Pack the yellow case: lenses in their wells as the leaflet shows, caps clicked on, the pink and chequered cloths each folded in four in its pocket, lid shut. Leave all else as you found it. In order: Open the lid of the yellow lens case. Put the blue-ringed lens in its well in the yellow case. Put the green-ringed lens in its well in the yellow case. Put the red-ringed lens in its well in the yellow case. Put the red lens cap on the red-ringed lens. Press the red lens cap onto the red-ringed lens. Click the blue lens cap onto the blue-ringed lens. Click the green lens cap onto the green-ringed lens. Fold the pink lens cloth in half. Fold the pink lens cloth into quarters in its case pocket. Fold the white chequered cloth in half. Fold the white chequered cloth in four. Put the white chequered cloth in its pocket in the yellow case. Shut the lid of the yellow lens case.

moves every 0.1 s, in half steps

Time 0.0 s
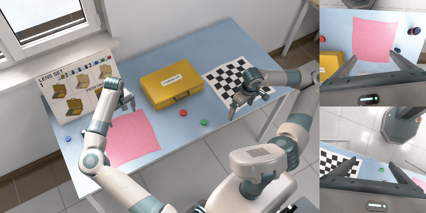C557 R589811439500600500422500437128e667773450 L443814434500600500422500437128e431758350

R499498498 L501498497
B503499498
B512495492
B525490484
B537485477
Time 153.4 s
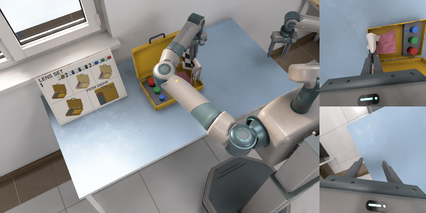C557 R661829545500600500400500503075e741765516 L536815529502600501412502453007e496757452

L455558472508498483500
L452558471511500480500
L453556472513500479500
L456556473514500477500
L457556475514500477500
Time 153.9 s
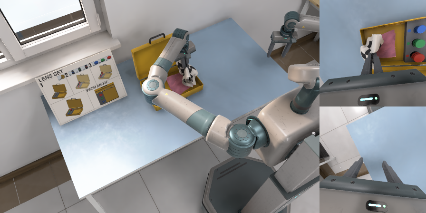C557 R661829545500600500400500503075e741763516 L526828523516598509413518453004e484768438

L458558475513500475500
L457556475513500475500
L458554475513500475500
L458550475513498475500
L461546476515498474500
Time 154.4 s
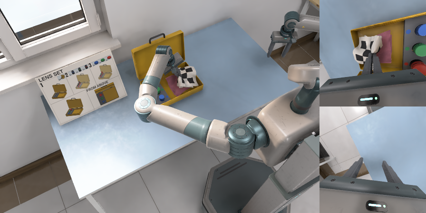C557 R661829545500600500400500503075e741763516 L517840518534592518419539456004e476781423

L460542478515500474500
L460538478517500473500
L462536477515500474500e491540449
L464534478515500474500
L468528481513500479500
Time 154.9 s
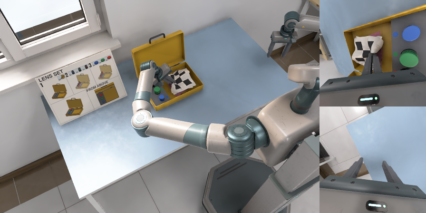C557 R660829545500600500400500503075e741763516 L508849514552581528429559461004e473791410

L479520487509500485500
hold
hold
hold
L501500497
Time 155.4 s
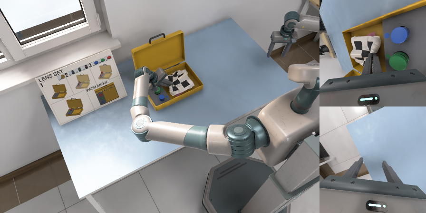C557 R661829545500600500400500503075e741763516 L506852513557576531433565464004e473794407

L501500497500500500526
L501498497
hold
L502494499
L499494498499500503500
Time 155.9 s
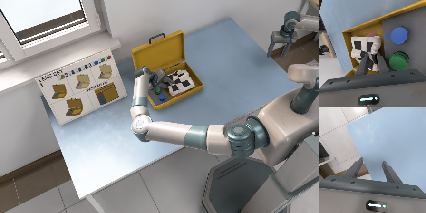C557 R660829545500600500400500503075e741763516 L506851513557576531433564464030e473794407

L491482493496500506500
L482470488494500511500
L473456488491500519500
L473450494487500525500
L488458512481500532500
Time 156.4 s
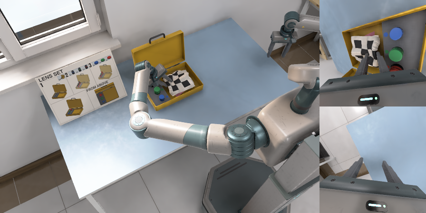C557 R660829545500600500400500503075e741763516 L502844511547584526426554460030e472788408

L505474533478500536500
L517492545478500540500
L517504545480500539500
L512524532483500536500e539474584
L507544517486500528500
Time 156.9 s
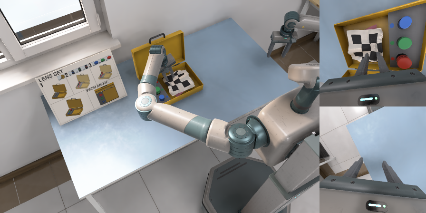C557 R661829545500600500400500503075e741763516 L504845520522597512415525454030e478779426

L502556504488500523500
L500554500492500517500
L499536498496500511500
L499518498498500505500
hold
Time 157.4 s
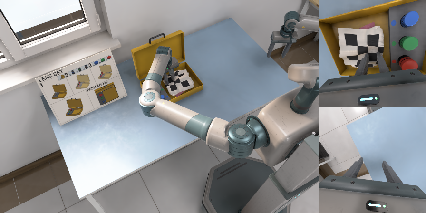C557 R661829545500600500400500503075e741763516 L504853520513599507413514453030e481780432

hold
hold
L499484498500500500505
L498464496
L499432498
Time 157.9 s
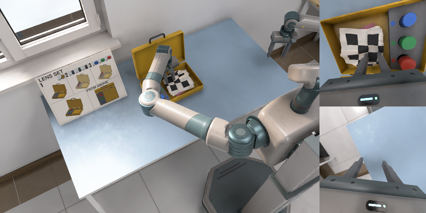C557 R661829545500600500400500503075e741763516 L504850520512599506413514453035e481779432

L497406499500504500500
L497392503502520506500e500444511
L492392508505538511500e504436520
L491394510505550515500e509436520
L490396513505556515500e513438525
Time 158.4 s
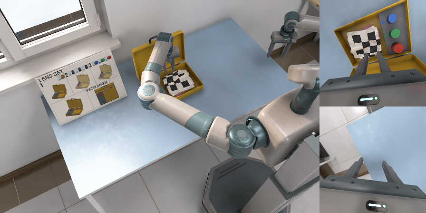C557 R661829545500600500400500503075e741764516 L503828522507600507404509473035e481768433

L491394515505556515500
L491396515505556515500
L490396513505556517500
L489396514505556517500
L489396516505556517500
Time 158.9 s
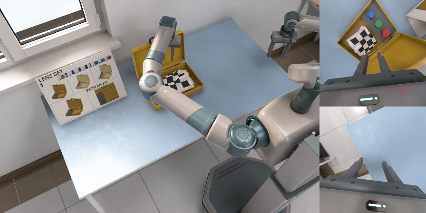C557 R661829545500600500400500503075e741763516 L501806526498600509401497516035e483755437

L489396516505556515500e521438517
L492394517505556515500
L492396517505556517500
L491404519505556517500
L487414525505556517500
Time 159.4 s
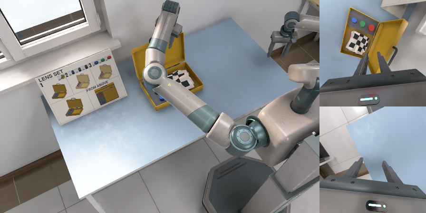C557 R661829545500600500400500503075e741763516 L499784530491598515418484554035e487742439

L481428541505556517500
L476442556505556517500
L470466572505556517500
L471490578505554515500
L473514564505540511500
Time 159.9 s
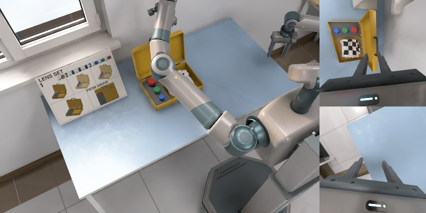C557 R661829545500600500400500503075e741763516 L494775544488597522449475582035e495736447

L480530544e525512533
L487526521
L494514507
hold
L498500496501500502500
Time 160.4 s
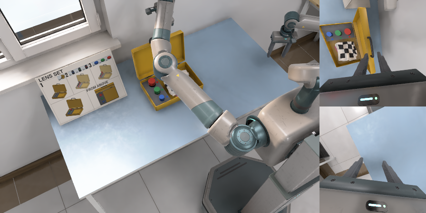C557 R661829545500600500400500503075e741763516 L492779549487596524454473585035e498738450

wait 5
L500498496
hold
hold
L498522501
L497544508
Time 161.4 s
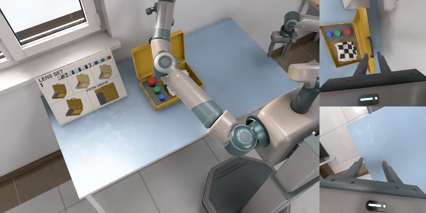C557 R661829545500600500400500503075e741763516 L492780549487596524454472585035e498738450

L494560511
L495552513
L496534506
L498514501
hold
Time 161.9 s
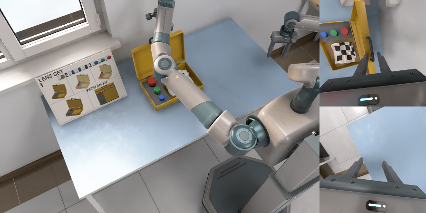C557 R661829545500600500400500503075e741763516 L491790551487596524454473585035e498744451

hold
hold
L500498496500500500465
hold
L500498496
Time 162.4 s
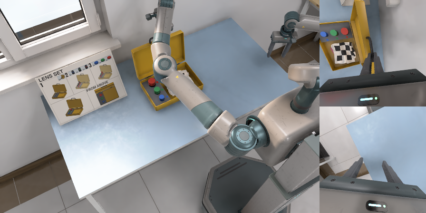C557 R661829545500600500400500503075e741763516 L491790551487596524454473585009e498744451

hold
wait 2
L510494478
L523490457
L537488429e452500451
L548492409e446500441
